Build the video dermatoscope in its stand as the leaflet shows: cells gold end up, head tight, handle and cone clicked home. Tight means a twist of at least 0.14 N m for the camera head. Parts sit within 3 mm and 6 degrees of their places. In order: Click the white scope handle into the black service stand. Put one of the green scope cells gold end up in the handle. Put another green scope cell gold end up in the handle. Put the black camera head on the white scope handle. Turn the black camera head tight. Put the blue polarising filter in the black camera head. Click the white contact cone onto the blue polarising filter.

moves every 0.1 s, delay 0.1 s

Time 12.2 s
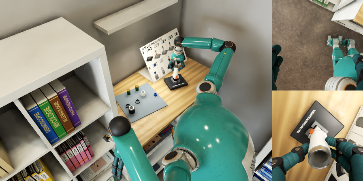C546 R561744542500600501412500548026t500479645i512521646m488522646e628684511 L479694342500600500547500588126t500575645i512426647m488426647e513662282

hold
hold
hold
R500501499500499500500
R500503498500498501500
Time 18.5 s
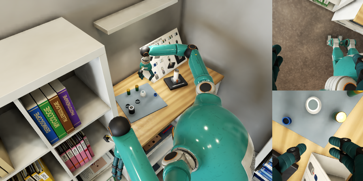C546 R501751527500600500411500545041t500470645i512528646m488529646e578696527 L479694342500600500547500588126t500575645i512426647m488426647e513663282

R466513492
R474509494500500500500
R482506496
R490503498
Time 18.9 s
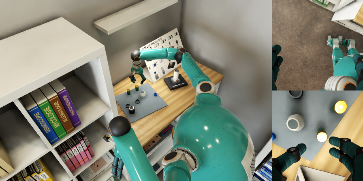C546 R487756524500600500411500545041t500470645i512528646m488529646e562701524 L479694342500600500547500588126t500575645i512426647m488426647e513663282

hold
hold
hold
hold
R500506500t500503500i500497500m500496500
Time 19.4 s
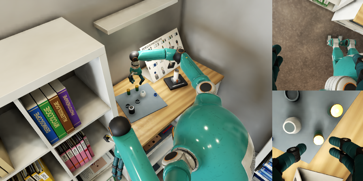C546 R485756524500600500411500545041t500470645i512528646m488529646e560701523 L479694342500600500547500588126t500575645i512426647m488426647e513663282

R500513501t500502500i500498500m500498500
R500517501i500497500m500498500
R500519501t500502500m500498500
R500516500t500506499i500495499m500495499
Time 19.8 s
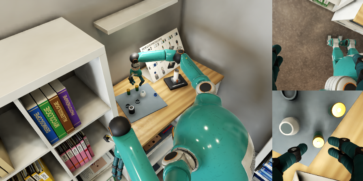C546 R485761524500600500411500545037t500472645i512526646m488527646e560703524 L479694342500600500547500588126t500575645i512426647m488426647e513663282

R501512500t500501500i500499500m500499500
Rt500505499i500496499m500496499
R500502500t500498501i500502501m500501501
Rt500498501
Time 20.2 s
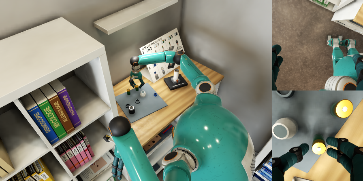C546 R485766524500600500411500545031t500476645i512524646m488524646e560706524 L479694342500600500547500588126t500575645i512426647m488426647e513663282

R500500500
Rt500503500i500496500m500496500
Rt500505500i500495500m500495500
Ri500495500m500495500
Rt500505500i500495500m500495500
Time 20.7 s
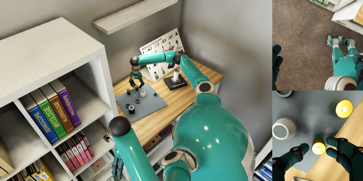C546 R485766524500600500411500545028t500477645i512522647m488522647e560706524 L479694342500600500547500588126t500575645i512426647m488426647e513663282

Rt500505500i500495500m500495500
Ri500495500m500495500
Rt500499500i500498500m500498500
Rt500503499i500497499m500497499
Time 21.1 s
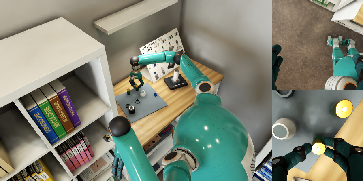C546 R485766524500600500411500545020t500481646i512518647m488518647e560706524 L479694342500600500547500588126t500575645i512426647m488426647e513663282

Rt500508497i500495498m500494498
Rt500512496i500493497m500492497
hold
Rt500511496i500492497m500491497
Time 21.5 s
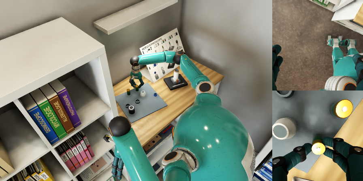C546 R485766524500600500411500545018t500482645i512517646m488517647e560706524 L479694342500600500547500588126t500575645i512426647m488426647e513663282

hold
hold
R503490501
R508479502
R520471505
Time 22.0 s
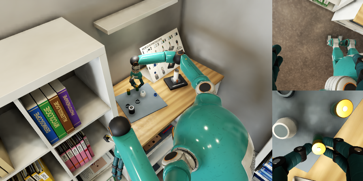C546 R486765525500600500411500545017t500483645i512517646m488517647e560705524 L479694342500600500547500588126t500575645i512426647m488426647e513663282

R533469508e532480506
R543473510
R548477511
R550481511
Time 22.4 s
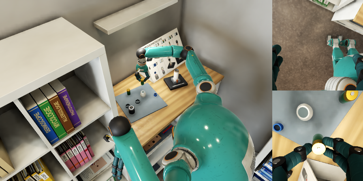C546 R499752528499600501411499545017t500483645i512517646m488517647e574697526 L479694342500600500547500588126t500575645i512426647m488426647e513662282

R549479511
R549480511
R549480511
R549480512
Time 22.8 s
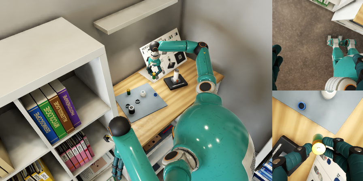C546 R521743532499600500411499545017t500483645i512517646m488517647e596691526 L479694342500600500547500588126t500575645i512426647m488426647e513662282

R549480512
R549481511
R548482511e538492481
R544485510e533496482
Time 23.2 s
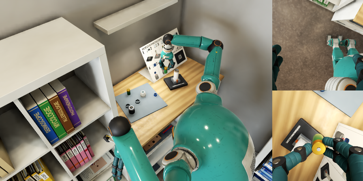C546 R543735537499600500411499545017t500483645i512517646m488517647e615685519 L479694342500600500547500588126t500575645i512426647m488426647e513662282

R537490509
R526498507
R516505504
R507505502
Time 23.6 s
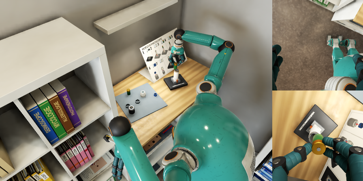C546 R560730541499600500411499545017t500483645i512517646m488517647e627683511 L479694342500600500547500588126t500575645i512426647m488426647e513662282

hold
R500500500
hold
hold
R500501499
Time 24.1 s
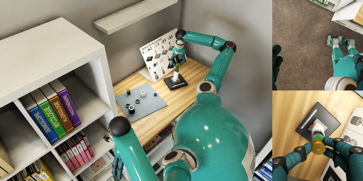C546 R562732541500600500411500545017t500483645i512517646m488517647e629683510 L479694342500600500547500588126t500575645i512426647m488426647e513662282

R500503499
R500503499501500500500
R500503499
R500504499
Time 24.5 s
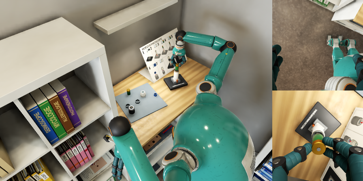C546 R562733541500600501411499545017t500483645i512517646m488517647e629683510 L479694342500600500547500588126t500575645i512426647m488426647e513662282

R500504500
R500504500
R500505500
R500505500
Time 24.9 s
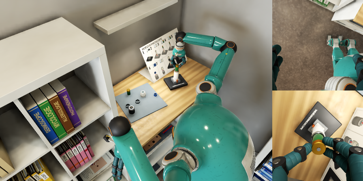C546 R562735541500600501411499545017t500483645i512517646m488517647e629683510 L479694342500600500547500588126t500575645i512426647m488426647e513662282

R500505500
R500505500
R500505500
R500504500
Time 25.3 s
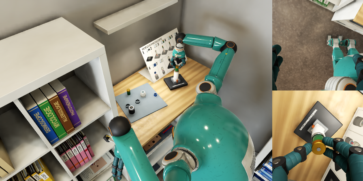C546 R562737541500600501411499545017t500483645i512517646m488517647e629683510 L479694342500600500547500588126t500575645i512426647m488426647e513662282

R500504500
R500505500500500501500
R501505500
R501505500
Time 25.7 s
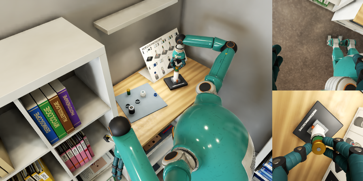C546 R562739541499600501411499545017t500483645i512517646m488517647e630683510 L479694342500600500547500588126t500575645i512426647m488426647e513662282

R500505500
R500504500
R500504500
hold
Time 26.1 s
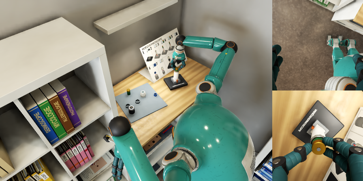C546 R562741541499600501411499545017t500483645i512517646m488517647e630683509 L479694342500600500547500588126t500575645i512426647m488426647e513662282

hold
hold
Rt500505498i500496499m500495498
R500498500t500500499i500499500m500499500
R500497500t500498500i500502500m500502500
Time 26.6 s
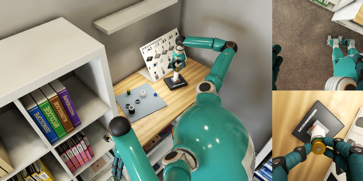C546 R562742541499600501411499545018t500482645i512517646m488517647e630683509 L479694342500600500547500588126t500575645i512426647m488426647e513662282

R499496500t500498500i500503500m500503500
R494492498t500497500i500504500m500504500
R486489496t500493500i500507500m500507500
R472494492t500494500
